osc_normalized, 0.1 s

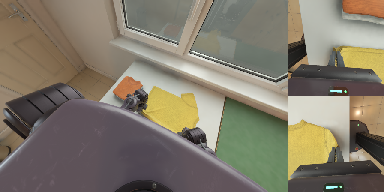R 247 -139 83, -1 0 -100, -100 1 1, 4. L 310 176 43, -7 0 -100, 100 0 -7, 4. Base. Camera 107 32 737, 41 23 -88, 49 -87 0

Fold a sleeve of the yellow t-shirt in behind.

[0.070, 0.002, 0.034, -0.001, 0.005, 0.001, 1.00, 0.020, -0.003, 0.014, 0.001, 0.023, 0.000, 1.00, 0.000, 0.000, 0.000]
